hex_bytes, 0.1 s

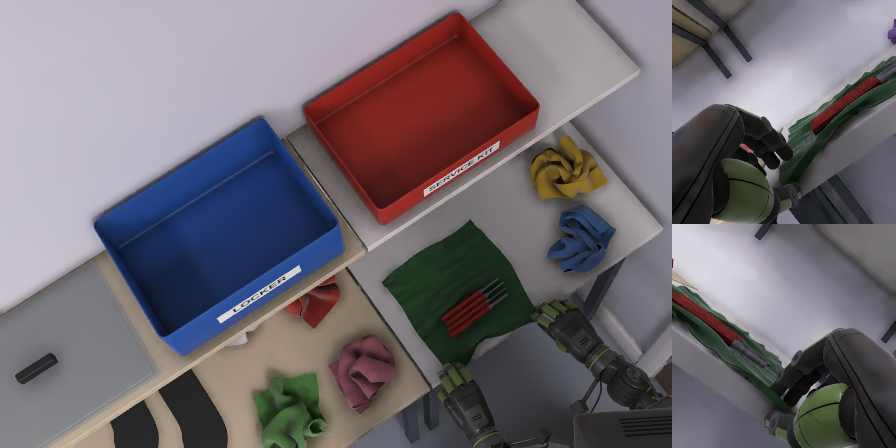R 238 1929 540, -46 70 54, -46 -71 53, 10, tips 15 37 124, 21 61 126, 4 62 126, -13 56 122, -28 58 109. L 64 1933 421, -31 71 64, 31 71 -64, 22, tips 15 -40 125, 21 -76 125, 4 -77 125, -13 -71 121, -27 -53 109. Base. Camera 1932, -9 92 37, 100 10 0

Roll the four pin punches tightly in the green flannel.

800800800800800800FF280180D8018017ED7FC8008008008007ED8007FF7ED800800800800800800800D1E8077D37ED80181B7F97FA8107FB8008008007F97A3801800800800
